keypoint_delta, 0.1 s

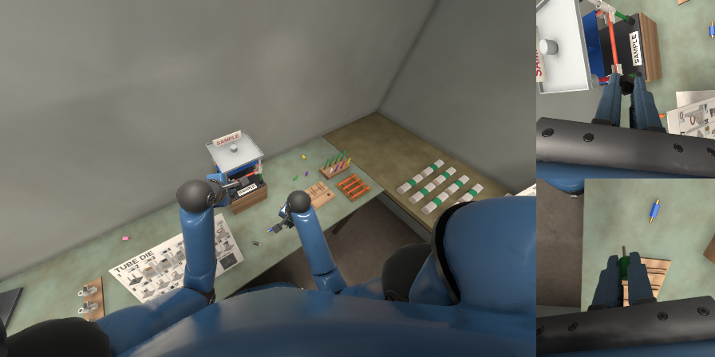R 91 725 295, -3 100 9, -81 -8 59, 12. L -127 516 341, 14 77 62, 13 60 -79, 16. Base. Camera 901, 0 81 59, 100 0 0

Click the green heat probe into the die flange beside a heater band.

R502500500489499507509501493 L502500500499494507501505493 B460531559
